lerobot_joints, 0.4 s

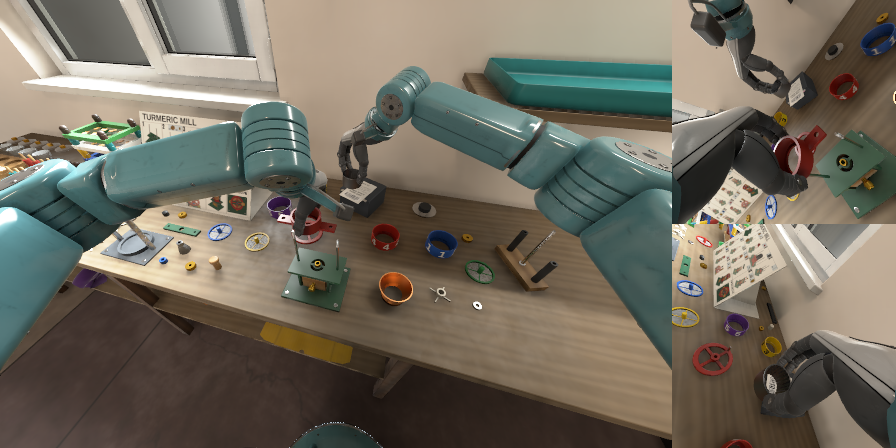R joints 99 18 -81 69 73 -64 24, 653 -43 219, 0 1 -100, 87 49 1, 43, tips 15 17 125, 24 76 125, 6 74 125. L joints 94 23 -75 116 52 -103 64, 488 58 222, 5 21 -98, -97 26 0, 54, tips 15 -10 124, 24 -78 126, 6 -78 125. Torso joints 267. Base. Head 0 45. Camera 165 0 524, 71 0 -71, 0 -100 0
{"right_j1.pos": 99.5, "right_j2.pos": 17.6, "right_j3.pos": -80.5, "right_j4.pos": 68.8, "right_j5.pos": 72.7, "right_j6.pos": -64.3, "right_j7.pos": 23.7, "right_grip.pos": 45, "right_thumb_x.pos": 15.4, "right_thumb_y.pos": 16.5, "right_thumb_z.pos": 124.6, "right_index_x.pos": 23.7, "right_index_y.pos": 75.7, "right_index_z.pos": 125.3, "right_middle_x.pos": 6.2, "right_middle_y.pos": 74.3, "right_middle_z.pos": 125.3, "left_j1.pos": 94.3, "left_j2.pos": 22.6, "left_j3.pos": -74.8, "left_j4.pos": 115.9, "left_j5.pos": 52.0, "left_j6.pos": -103.1, "left_j7.pos": 64.1, "left_grip.pos": 56, "left_thumb_x.pos": 15.1, "left_thumb_y.pos": -9.5, "left_thumb_z.pos": 124.3, "left_index_x.pos": 24.0, "left_index_y.pos": -78.3, "left_index_z.pos": 125.6, "left_middle_x.pos": 6.5, "left_middle_y.pos": -78.0, "left_middle_z.pos": 125.0, "t1.pos": 267.1, "forward.pos": 0.0, "left.pos": 0.0, "turn_left.pos": 0.0, "pan.pos": 0.0, "tilt.pos": 45.0}

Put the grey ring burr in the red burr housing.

{"right_j1.pos": 101.6, "right_j2.pos": 16.9, "right_j3.pos": -79.2, "right_j4.pos": 67.8, "right_j5.pos": 73.8, "right_j6.pos": -66.8, "right_j7.pos": 23.3, "right_grip.pos": 30, "right_thumb_x.pos": 16.1, "right_thumb_y.pos": 27.2, "right_thumb_z.pos": 123.3, "right_index_x.pos": 23.0, "right_index_y.pos": 69.2, "right_index_z.pos": 124.3, "right_middle_x.pos": 6.2, "right_middle_y.pos": 69.1, "right_middle_z.pos": 124.1, "left_j1.pos": 92.6, "left_j2.pos": 20.6, "left_j3.pos": -76.4, "left_j4.pos": 115.5, "left_j5.pos": 49.6, "left_j6.pos": -102.3, "left_j7.pos": 65.7, "left_grip.pos": 40, "left_thumb_x.pos": 15.4, "left_thumb_y.pos": -21.0, "left_thumb_z.pos": 123.5, "left_index_x.pos": 22.5, "left_index_y.pos": -72.3, "left_index_z.pos": 125.3, "left_middle_x.pos": 6.5, "left_middle_y.pos": -73.0, "left_middle_z.pos": 124.1, "t1.pos": 267.2, "forward.pos": -0.1, "left.pos": 0.0, "turn_left.pos": 0.0, "pan.pos": 0.1, "tilt.pos": 45.0}
